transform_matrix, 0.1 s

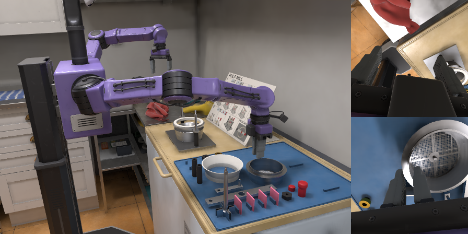R 635 -349 81, 0 0 -100, -4 -100 0, 18. L 470 381 292, 0 0 -100, 71 -70 0, 94. Base. Camera 65 -1195 567, 27 91 -32, 95 -30 -5
right matrix: 0.999 -0.044 0.003 0.635 -0.044 -0.999 -0.001 -0.349 0.003 0.001 -1.000 0.081; gripper: 0.018
left matrix: 0.705 0.709 -0.002 0.470 0.709 -0.705 0.000 0.381 -0.001 -0.002 -1.000 0.292; gripper: 0.094
base: 0.000 0.000 0.000

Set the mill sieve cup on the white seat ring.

right matrix: 0.999 -0.052 -0.005 0.637 -0.052 -0.999 0.004 -0.349 -0.005 -0.004 -1.000 0.062
